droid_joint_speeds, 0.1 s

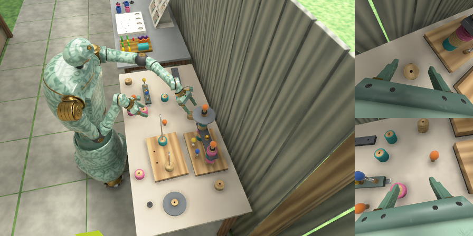R joints 18 -6 -40 133 33 -128 55, 433 -12 94, 59 24 -77, 38 -92 1, 78. L joints 94 9 -93 52 83 -51 38, 749 20 96, 57 -30 -77, -46 -89 0, 78. Torso joints 235. Base. Camera 686 -1022 1309, -2 62 -79, 100 3 0

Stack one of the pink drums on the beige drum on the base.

[0.26, -0.16, -0.65, -0.34, -0.13, -0.17, 0.69, 0.29, 0.01, 0.03, 0.00, 0.05, -0.01, -0.01, 0.03, 0.29, -0.002, 0.000, 0.000, 0.00]
